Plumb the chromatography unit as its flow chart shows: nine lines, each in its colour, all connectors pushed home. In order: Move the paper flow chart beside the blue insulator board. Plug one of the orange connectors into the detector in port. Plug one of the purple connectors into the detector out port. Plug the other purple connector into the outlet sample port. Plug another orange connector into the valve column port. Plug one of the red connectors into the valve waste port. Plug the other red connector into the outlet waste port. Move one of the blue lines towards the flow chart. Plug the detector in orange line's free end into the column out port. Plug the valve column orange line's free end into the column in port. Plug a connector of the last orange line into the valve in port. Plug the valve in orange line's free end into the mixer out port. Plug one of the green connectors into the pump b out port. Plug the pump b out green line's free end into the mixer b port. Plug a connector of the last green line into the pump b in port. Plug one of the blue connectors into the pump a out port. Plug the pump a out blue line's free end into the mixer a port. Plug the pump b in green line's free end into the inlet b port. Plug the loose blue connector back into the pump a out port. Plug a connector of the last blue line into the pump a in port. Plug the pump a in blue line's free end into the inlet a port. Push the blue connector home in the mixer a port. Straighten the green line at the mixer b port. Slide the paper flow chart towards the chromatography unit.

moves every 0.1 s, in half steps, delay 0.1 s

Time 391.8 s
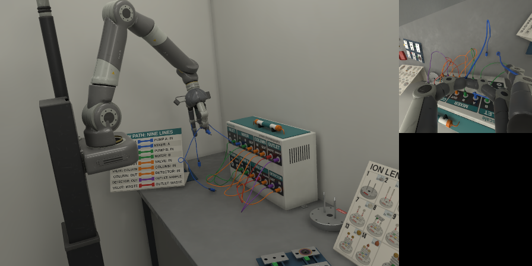C514 R494594644517593466480537591000t500491660i530594676m500508663r470595676e427468614

R465548479524512505500
R468550478524512505500
R468550478524510505500
R472550478524510503500
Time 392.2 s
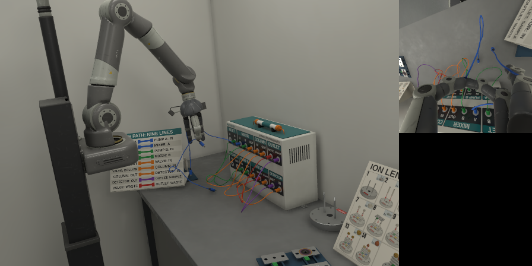C514 R486605640511598481488520597000t500491660i530594676m500508663r470595676e426466610

R474552479522510502500
R477558481520510502500
R482560486518508501500
R487558491516506501500
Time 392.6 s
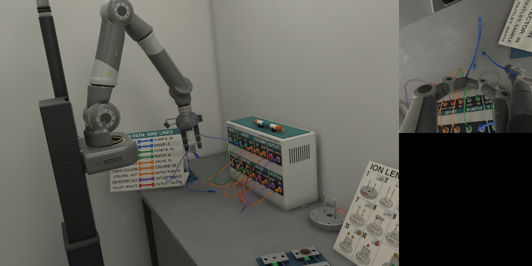C514 R480617636509600497495503600000t500491660i530594676m500508663r470595676e428467607

R493556495514506501500
R496548497510504500500
R498538498506502499500
R498526500
